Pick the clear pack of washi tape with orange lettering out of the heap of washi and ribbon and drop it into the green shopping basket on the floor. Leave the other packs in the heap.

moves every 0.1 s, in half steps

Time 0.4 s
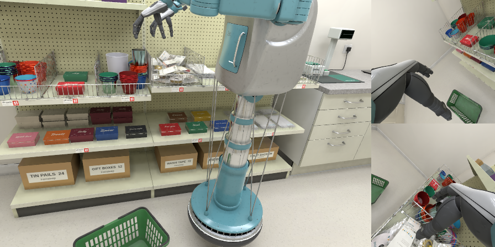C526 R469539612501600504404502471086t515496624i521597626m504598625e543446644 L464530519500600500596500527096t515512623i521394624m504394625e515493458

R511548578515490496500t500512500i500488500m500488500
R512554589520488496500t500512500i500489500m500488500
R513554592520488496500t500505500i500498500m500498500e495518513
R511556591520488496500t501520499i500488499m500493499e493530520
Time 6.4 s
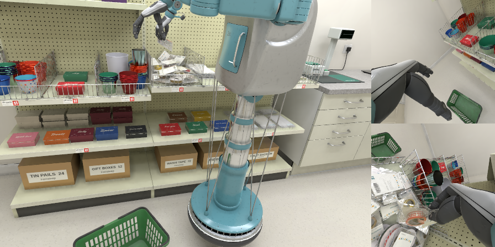C526 R466549652504591541415524454000t506538623i521542622m503553627e540453648 L464530519500600500596500527096t515512623i521394624m504394625e515493458

hold
hold
hold
hold
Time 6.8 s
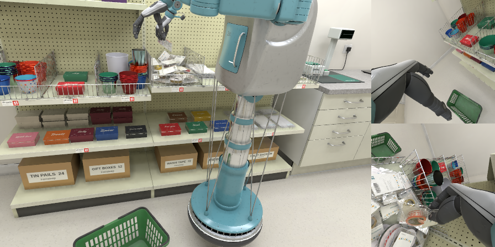C526 R466549652504591541415524454000t506537623i521543623m504553627e540453648 L464530519500600500596500527096t515512623i521394624m504394625e515493458

hold
hold
hold
hold
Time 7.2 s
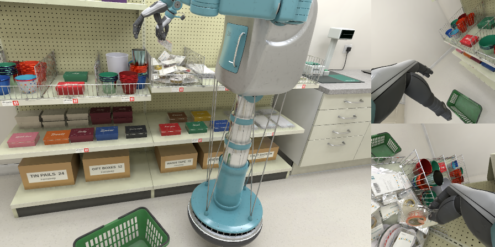C526 R466549652504591541415524454000t506538623i521543623m504553627e540453648 L464530519500600500596500527096t515512623i521394624m504394625e515493458

hold
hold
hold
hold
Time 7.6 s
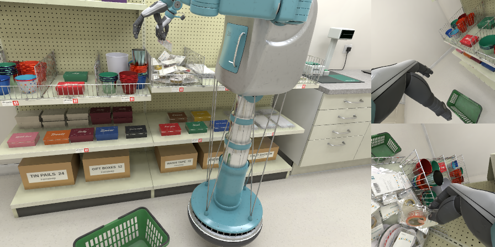C526 R466549652504591541415524454000t506537624i521543623m504553627e540453648 L464530519500600500596500527096t515512623i521394624m504394625e515493458

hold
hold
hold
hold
